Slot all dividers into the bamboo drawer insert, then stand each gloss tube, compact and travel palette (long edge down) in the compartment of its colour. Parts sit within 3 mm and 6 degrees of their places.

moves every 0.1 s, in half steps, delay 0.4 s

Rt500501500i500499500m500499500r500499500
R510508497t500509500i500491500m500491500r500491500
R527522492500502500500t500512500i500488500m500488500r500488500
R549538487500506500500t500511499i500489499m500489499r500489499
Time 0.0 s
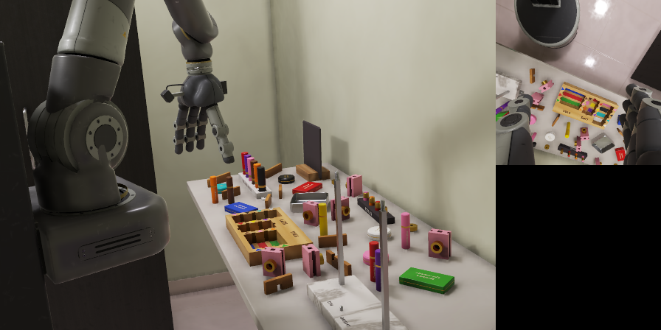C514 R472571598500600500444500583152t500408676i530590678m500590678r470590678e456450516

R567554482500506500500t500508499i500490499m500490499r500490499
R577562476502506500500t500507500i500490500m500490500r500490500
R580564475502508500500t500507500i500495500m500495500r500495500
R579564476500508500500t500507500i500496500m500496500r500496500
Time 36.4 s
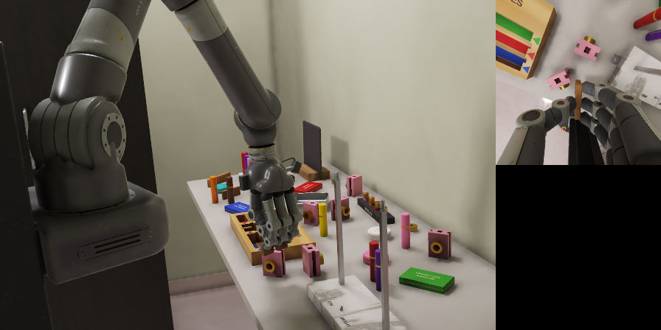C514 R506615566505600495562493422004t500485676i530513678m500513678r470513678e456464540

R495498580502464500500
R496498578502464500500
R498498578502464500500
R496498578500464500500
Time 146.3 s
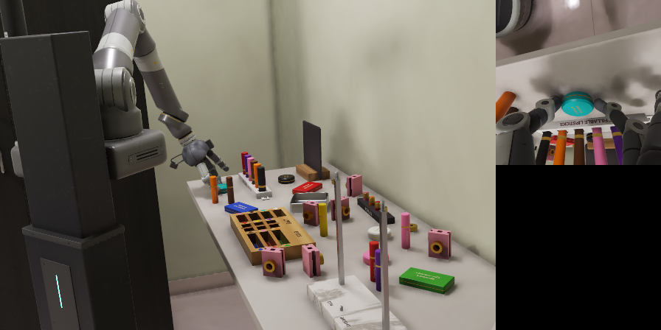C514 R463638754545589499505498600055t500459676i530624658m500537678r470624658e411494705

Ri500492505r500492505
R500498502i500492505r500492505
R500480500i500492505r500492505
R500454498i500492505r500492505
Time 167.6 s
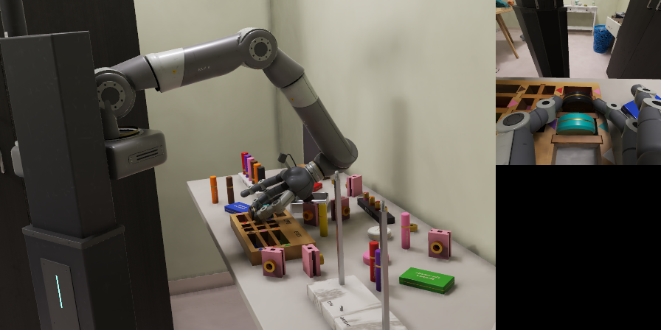C514 R498631656413547483482501598053t500460676i530597676m500537678r470594676e503519648

Ri500515489r500516489
Ri500510492r500514490
Rr500511492
Ri500504497r500506495
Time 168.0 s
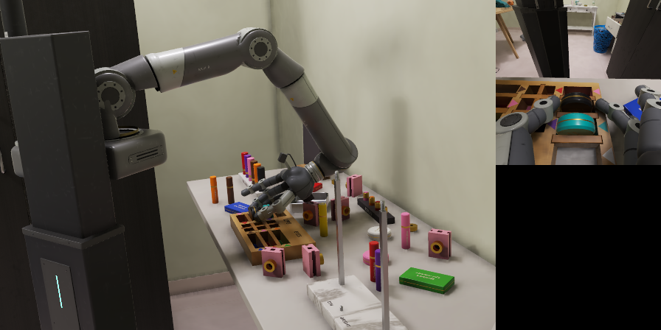C514 R498631656413547483482501598063t500455676i530607670m500542678r470604672e503519648

hold
Rr500501499
R500496500r500503497
R500478500r500503497
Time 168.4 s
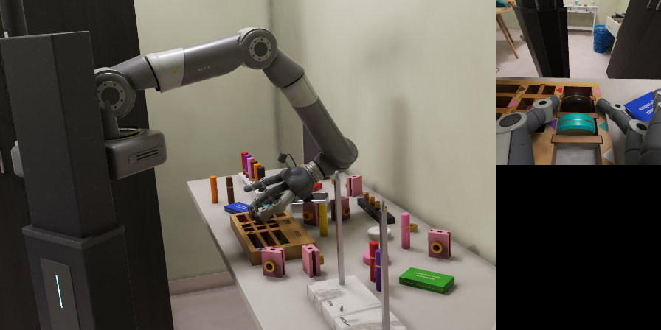C514 R498631656413547483482501598065t500455676i530622659m500543678r470622659e503519648

R500456498t500497500m500503500e492464502
R506428496502500498500r500503497e484438499
R514412495502500492500
R531430486503500480500
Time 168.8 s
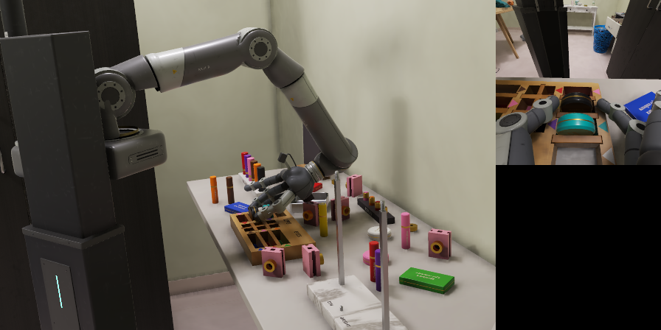C514 R498631656413547483482501598065t500455676i530625657m500543678r470622659e503518648

R548460475504502470500
R556482471506502466500
R556494473508502464500
R554498473506502464500
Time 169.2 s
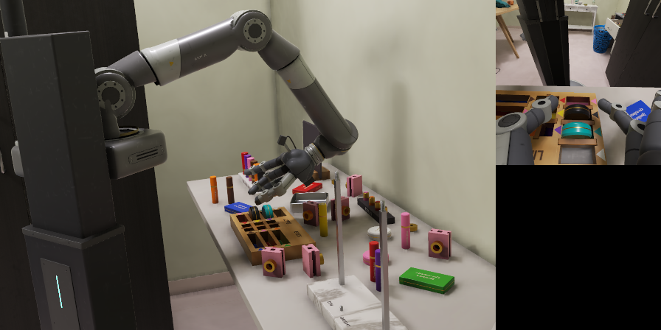C514 R499616656415550484482500598069t500453676i530624657m500545678r470622659e500505647

R554498473506502464500
R556498473506502464500
R556500473506500462500
R554500471506500462500
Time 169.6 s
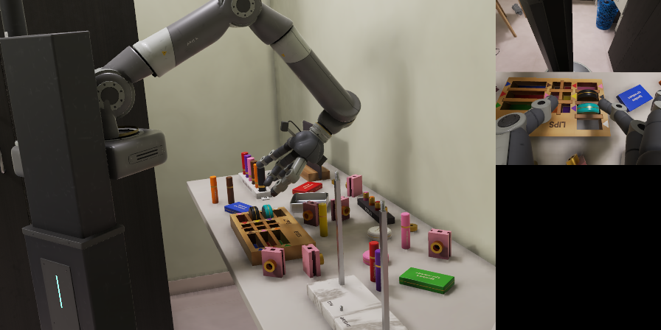C514 R511612650430570488483500599070t500452676i530624657m500546678r470622659e495490642

R552498471508502462500
R554498473508502462500
R554500473506500462500
R554500475506500462500
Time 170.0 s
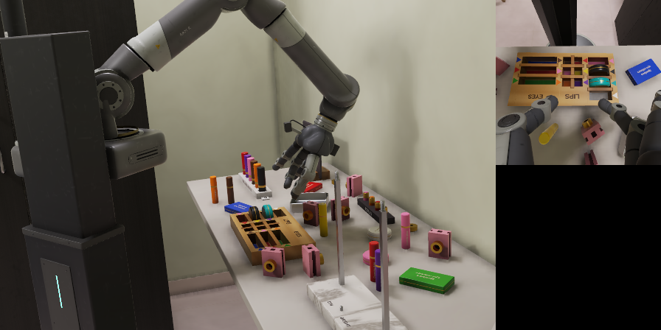C514 R522612645448585492485500599070t500452676i530624657m500546678r470622659e490481638

R554500473506502462500
R552502471506502462500
R552502473506500462500
R552502475506500462500
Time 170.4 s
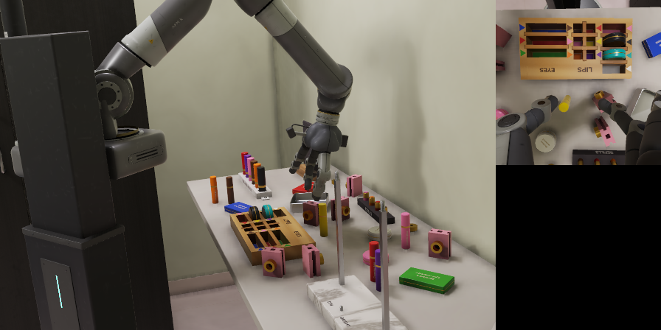C514 R537612638478597498485499599070t500452676i530624657m500546678r470622659e485473632

R554502473506500462500
R554504473506500464500
R552508473506500464500
R550524473506500464500
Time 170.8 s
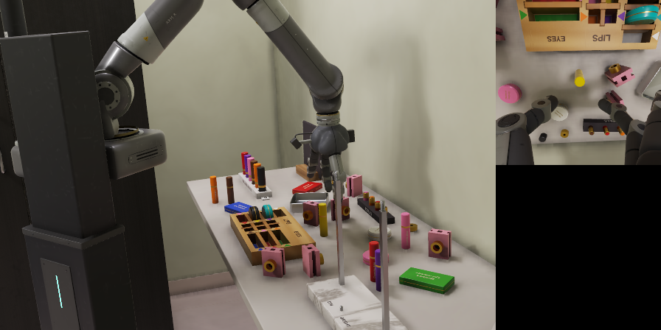C514 R549613632506600502486499599070t500452676i530624657m500546678r470622659e481468626

R546542475506500466500
R535560482503500474500
R523572491503500482500
R512568499503500490500
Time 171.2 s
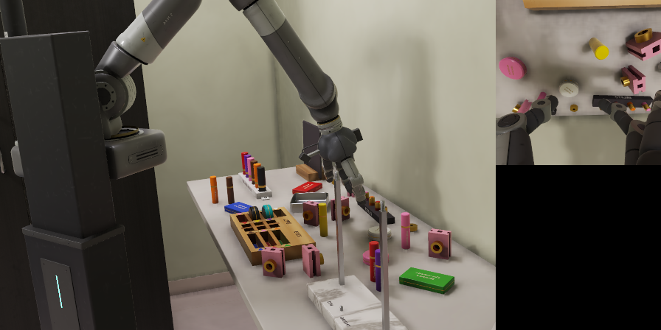C514 R562613626532594506487498599070t500452676i530624657m500546678r470622659e481468617

R504554498
R498530502500498498500
Re503510486
hold
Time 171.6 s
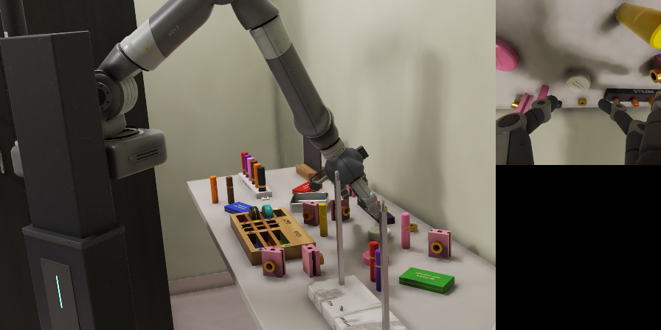C514 R571625621550586509487498599070t500452676i530624657m500546678r470622659e489479606

hold
R500514500
R498526500
R498530498500500498500
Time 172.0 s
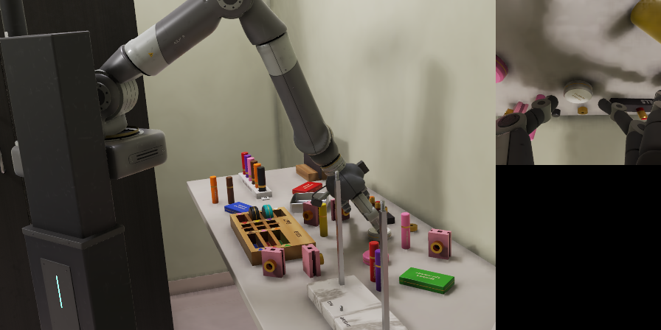C514 R571632621552585509486498599070t500452676i530624657m500546678r470622659e493485603

R498528500
R500516500
hold
hold
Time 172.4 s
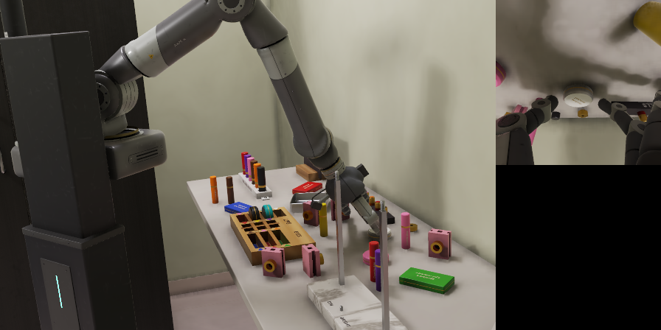C514 R571634621552585509486498599070t500452676i530624657m500546678r470622659e494487602

Rt500504500m500496500r500503497
Rt500512500m500488500
hold
Rt500502500m500499500r500503497
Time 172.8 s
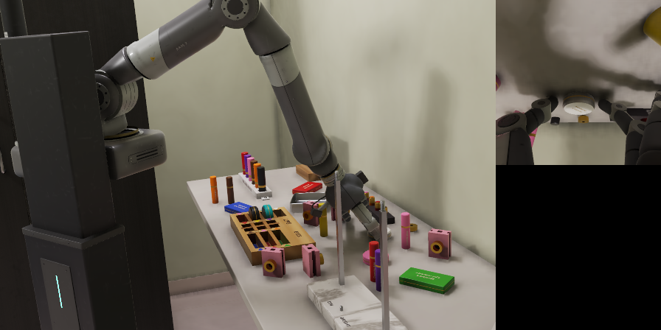C514 R571639621553585509486498599070t500452676i530624657m500546678r470622659e496490602

Rt500506499i500499501m500493499r500501499
Rt500510498i500495504m500486497r500498502
Rt500514497i500491508m500481495r500494505
R498502502m500484496r500492506
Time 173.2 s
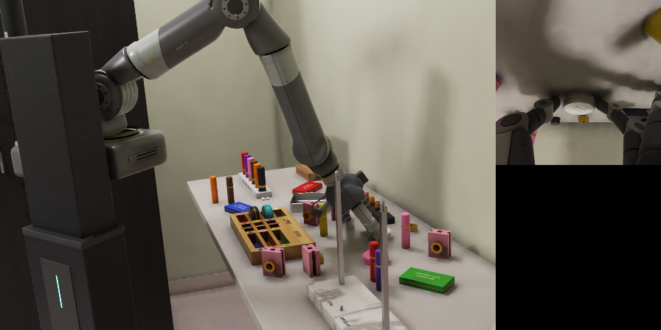C514 R571639621553585509486499599056t500458676i530624657m500537678r470622660e496490602

Rt500514498i500492506m500484496r500492506
Rt500513498i500492506r500493505
Ri500492506r500494504
R500498502i500492505r500494504
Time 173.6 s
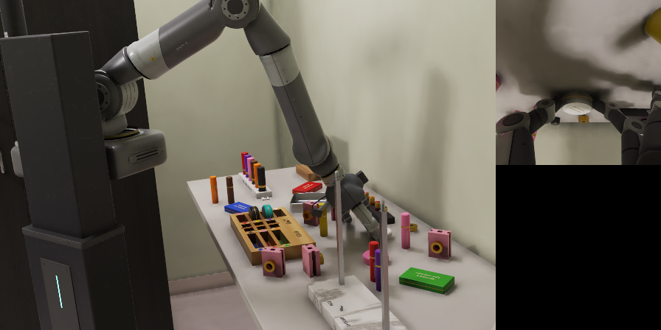C514 R571639621553585509486499599051t500460675i530621660m500534678r470619662e496490602

R500480500i500495503
R500456500i500497502m500483496r500496502
R496426502500500504500i500496502
R492404506500500508500
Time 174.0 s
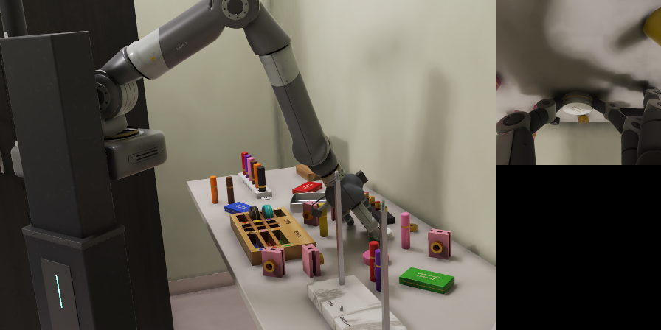C514 R571639621553585509486498599050t500461676i530612667m500534678r470610669e496490602

R485396509499500514500r500496502
R477400515497500520500i500496502r500495502
R469418524494498528500i500496502
R462440532494498536500i500496502r500496502
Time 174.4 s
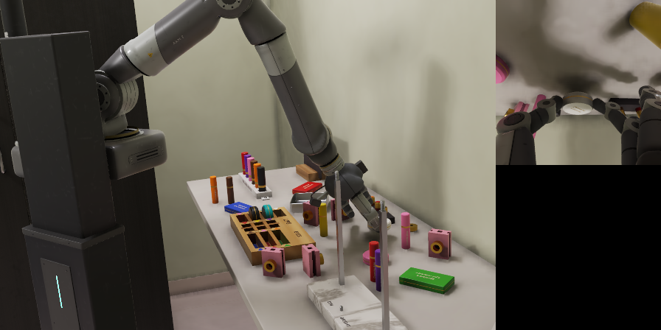C514 R570629621551585509486498599049t500461676i530607671m500534678r470604672e491482603

R460464534494500538500i500496502r500495502
R458484532494500538500
R456500532492500540500e513514551
R456508534492500540500e523524547
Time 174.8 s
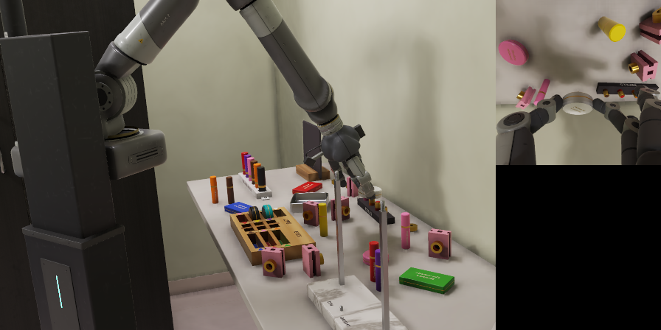C514 R566610624542590508486498599049t500461676i530602673m500534678r470600674e479466614

R458512536494500540500
R456516534494498540500
R456516532492498538500
R458516534492500538500
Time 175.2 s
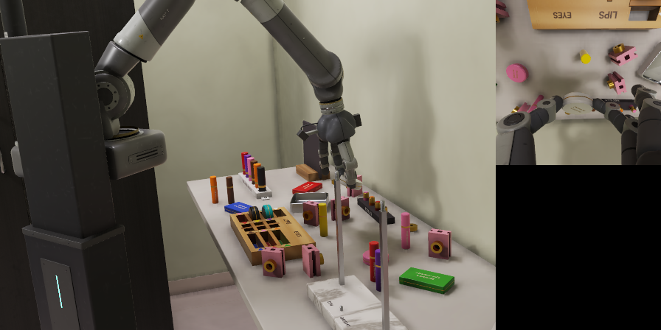C514 R555604631512599503486498599049t500461676i530598675m500534678r470595676e478465625

R458516534494500538500
R456516532494498538500
R456516532494498538500
R456516534494498538500
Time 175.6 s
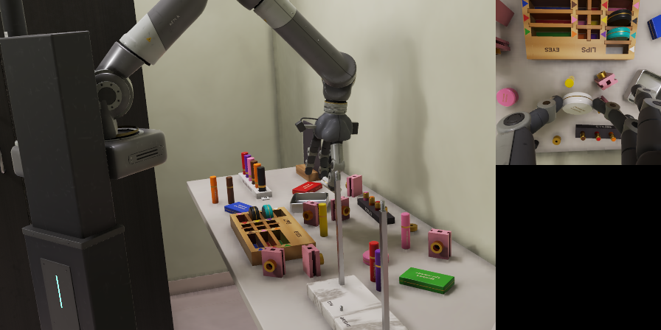C514 R546606638486599499485499599049t500461676i530598675m500534678r470594676e484472632

R456516532494498538500
R456516532492500538500
R456518534492500538500
R456518534494498538500
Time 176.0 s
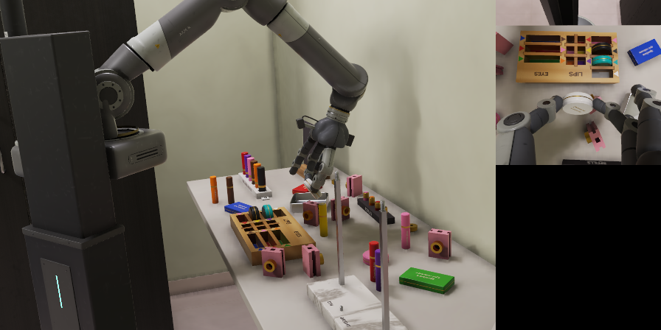C514 R534610646456589493484500599049t500461676i530597675m500534678r470594676e491483638

R456520532494498538500
R458524530494498536500
R471536520497500524500
R485540509497500512500
